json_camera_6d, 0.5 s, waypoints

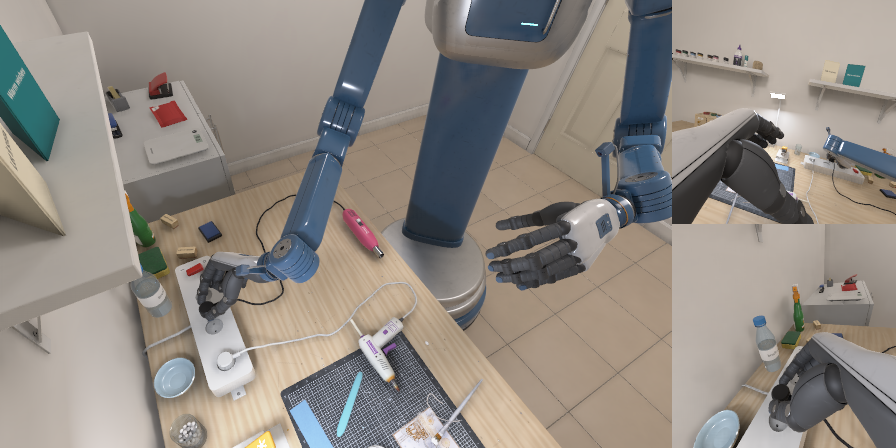R -310 195 865, -55 80 23, -62 -58 53, 17, tips 22 39 177, 21 90 178, 9 65 87, -14 62 78, -32 60 70. L 326 31 708, -80 23 55, 46 -35 82, 136, tips 21 15 175, 30 -148 177, 6 -149 178, -18 -150 173, -40 -147 146. Camera 1628, 0 -68 -73
{"right": {"position": [-0.310, 0.195, 0.865], "rotation": [-0.564, -0.148, -0.812, -0.618, -0.577, 0.534], "gripper": 0.017, "thumb": [0.022, 0.039, 0.177], "index": [0.021, 0.090, 0.178], "middle": [0.009, 0.065, 0.087], "ring": [-0.014, 0.062, 0.078], "little": [-0.032, 0.060, 0.070]}, "left": {"position": [0.326, 0.031, 0.708], "rotation": [-0.386, -0.905, -0.177, 0.457, -0.354, 0.816], "gripper": 0.136, "thumb": [0.021, 0.015, 0.175], "index": [0.030, -0.148, 0.177], "middle": [0.006, -0.149, 0.178], "ring": [-0.018, -0.150, 0.173], "little": [-0.040, -0.147, 0.146]}}

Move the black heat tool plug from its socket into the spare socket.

{"right": {"position": [-0.343, 0.154, 0.908], "rotation": [-0.561, -0.151, -0.814, -0.617, -0.580, 0.532], "gripper": 0.001, "thumb": [0.025, 0.065, 0.169], "index": [0.025, 0.065, 0.170], "middle": [0.009, 0.064, 0.088], "ring": [-0.015, 0.062, 0.077], "little": [-0.031, 0.060, 0.071]}, "left": {"position": [0.326, 0.031, 0.707], "rotation": [-0.387, -0.905, -0.176, 0.457, -0.354, 0.816], "gripper": 0.136, "thumb": [0.021, 0.015, 0.175], "index": [0.030, -0.148, 0.177], "middle": [0.006, -0.149, 0.178], "ring": [-0.018, -0.150, 0.173], "little": [-0.040, -0.147, 0.146]}}
